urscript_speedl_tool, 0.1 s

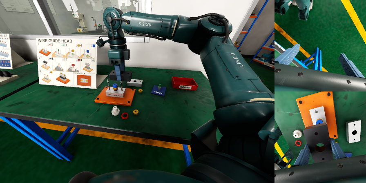R -77 201 399, 0 100 0, 15 0 99, 52. L -453 105 -61, 0 100 0, -88 0 -47, 110. Base. Head -28 37. Camera 345, 0 60 80, 100 0 0

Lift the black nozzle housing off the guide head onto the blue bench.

speedl(in_tool([-0.219, -0.032, 0.020, 0.00, 0.00, 0.00]), a=5) # right
rq_move(158) # right
speedl(in_tool([0.000, 0.000, 0.000, 0.00, 0.00, 0.00]), a=5) # left
rq_move(0) # left
set_base([0.000, 0.000, 0.00])
set_head([0.00, 0.00])
